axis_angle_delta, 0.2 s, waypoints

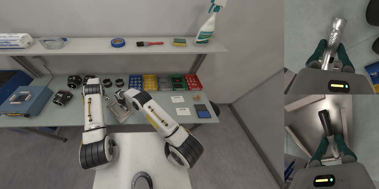R 470 177 38, 6 6 -100, 69 -72 0, 15. L 590 387 77, 13 12 -98, 69 -72 0, 26. Camera 18 1 828, 59 -1 -81, -2 -100 0

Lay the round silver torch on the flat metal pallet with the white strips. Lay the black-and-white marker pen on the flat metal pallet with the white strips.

right position: -0.1 0.0 -1.0; rotation: 0.64 -0.77 0.01 0.2; gripper: 0.0
left position: 0.0 0.0 0.1; rotation: -0.75 0.66 -0.05 0.1; gripper: 1.6
